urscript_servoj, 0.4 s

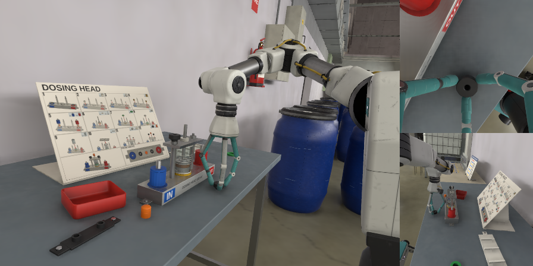R joints 125 39 -121 119 -77 70 69, 421 -99 17, 0 0 -100, -100 -5 0, 30, tips 0 -21 199, 20 11 200, -18 10 200. Torso joints 257. Base. Camera 113 584 308, 48 -85 -19, -86 -51 9
servoj([2.1761, 0.6855, -2.1058, 2.0708, -1.3361, 1.2241, 1.1962])
rq_move(212)
set_thumb([0.000, -0.021, 0.199])
set_index([0.020, 0.011, 0.200])
set_middle([-0.018, 0.010, 0.200])
set_torso([0.257])
set_base([0.000, 0.000, 0.0000])

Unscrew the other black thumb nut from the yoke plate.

servoj([2.2423, 0.6952, -2.0570, 2.0572, -1.2522, 1.3055, 1.1804])
rq_move(192)
set_thumb([0.000, -0.028, 0.199])
set_index([0.024, 0.014, 0.200])
set_middle([-0.024, 0.014, 0.199])
